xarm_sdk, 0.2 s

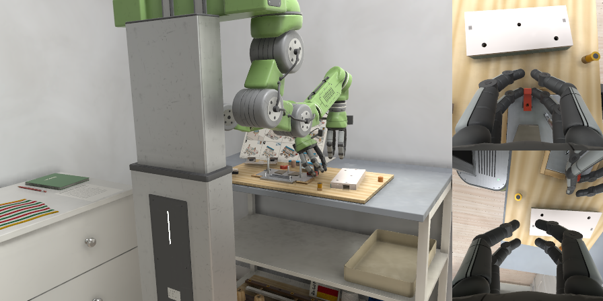R 442 -226 144, 0 0 -100, 97 25 0, 25, tips 18 -20 147, 18 20 146, -18 20 146, -18 -20 146. L 537 -118 49, -2 -50 -86, -100 -2 4, 9, tips 18 12 146, 18 -13 146, -18 -12 146, -18 13 147. Base. Camera -973 -782 485, 79 58 -21, 58 -81 -5
right.set_servo_cartesian([442.2, -225.9, 143.6, -179.8, -0.1, 104.3])
right.set_gripper_position(165)
right.move_thumb(18.4, -20.2, 146.8)
right.move_index(18.4, 20.4, 146.3)
right.move_middle(-18.4, 20.3, 146.3)
right.move_ring(-18.4, -20.4, 146.3)
left.set_servo_cartesian([537.5, -117.6, 48.8, 177.7, -30.3, -87.7])
left.set_gripper_position(58)
left.move_thumb(18.4, 12.1, 146.5)
left.move_index(18.4, -12.5, 146.5)
left.move_middle(-18.4, -12.4, 146.2)
left.move_ring(-18.4, 13.0, 146.6)
base.move(0.0, 0.0, 0.0)

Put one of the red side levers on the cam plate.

right.set_servo_cartesian([442.0, -225.9, 143.8, -179.8, -0.1, 104.3])
right.set_gripper_position(168)
right.move_thumb(18.4, -20.4, 146.8)
right.move_index(18.4, 20.7, 146.4)
right.move_middle(-18.4, 20.7, 146.4)
right.move_ring(-18.4, -20.7, 146.3)
left.set_servo_cartesian([536.8, -117.5, 47.1, 181.1, -30.5, -90.0])
left.set_gripper_position(60)
left.move_index(18.4, -12.8, 146.6)
left.move_middle(-18.4, -2.1, 142.7)
left.move_ring(-18.4, 0.7, 141.4)
base.move(-0.1, 0.0, 0.0)
